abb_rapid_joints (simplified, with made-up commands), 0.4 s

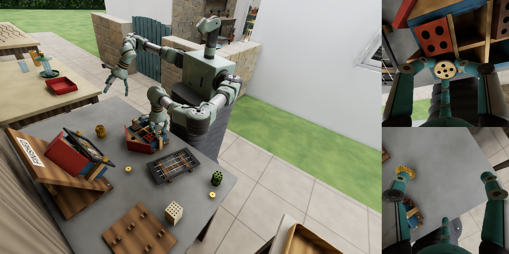R joints 107 63 -100 127 -139 99 -2, 492 -318 198, 46 -10 -88, -73 -60 -31, 142, tips 0 -82 147, 71 41 147, -71 41 147. L joints 87 23 -93 116 -127 105 -5, 407 51 82, 0 0 -100, 42 -91 0, 43, tips 0 29 146, 26 -15 146, -26 -15 146. Torso joints 350. Base. Camera 797 693 738, -56 -54 -63, -76 64 11
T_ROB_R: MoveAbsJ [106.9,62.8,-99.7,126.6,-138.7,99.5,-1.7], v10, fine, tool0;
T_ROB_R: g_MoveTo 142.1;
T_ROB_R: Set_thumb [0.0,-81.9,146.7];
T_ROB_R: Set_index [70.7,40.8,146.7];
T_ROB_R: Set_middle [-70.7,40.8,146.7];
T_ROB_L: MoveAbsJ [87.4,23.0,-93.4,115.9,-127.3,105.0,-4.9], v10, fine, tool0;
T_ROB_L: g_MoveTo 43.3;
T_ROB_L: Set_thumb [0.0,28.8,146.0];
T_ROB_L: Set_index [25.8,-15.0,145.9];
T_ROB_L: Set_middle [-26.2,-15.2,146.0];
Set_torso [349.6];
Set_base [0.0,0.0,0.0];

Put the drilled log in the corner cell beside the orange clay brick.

T_ROB_R: MoveAbsJ [106.9,62.8,-99.7,126.6,-138.7,99.5,-1.6], v10, fine, tool0;
T_ROB_R: Set_thumb [0.0,-81.8,146.7];
T_ROB_L: MoveAbsJ [87.3,23.0,-93.7,115.9,-127.6,104.7,-4.8], v10, fine, tool0;
T_ROB_L: g_MoveTo 28.5;
T_ROB_L: Set_thumb [0.0,17.9,143.0];
T_ROB_L: Set_index [11.9,-7.7,140.9];
T_ROB_L: Set_middle [-12.1,-8.1,141.0];
Set_base [0.1,0.0,0.0];
